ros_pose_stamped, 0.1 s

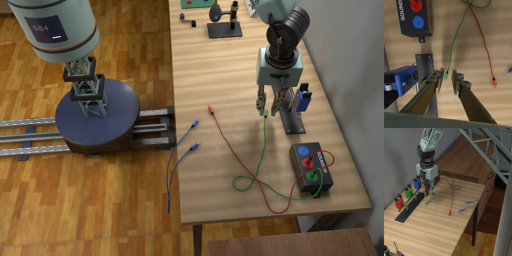R 522 799 72, -3 4 -100, -17 -99 -3, 28. Camera 1164 513 920, -56 2 -82, 6 100 -2
pose: {position: {x: 0.5218, y: 0.7988, z: 0.0725}, orientation: {x: -0.996, y: 0.083, z: 0.015, w: 0.019}}
gripper: {position: 0.0277}

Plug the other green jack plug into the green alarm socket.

pose: {position: {x: 0.5137, y: 0.8023, z: 0.0703}, orientation: {x: -0.992, y: 0.116, z: 0.047, w: 0.009}}
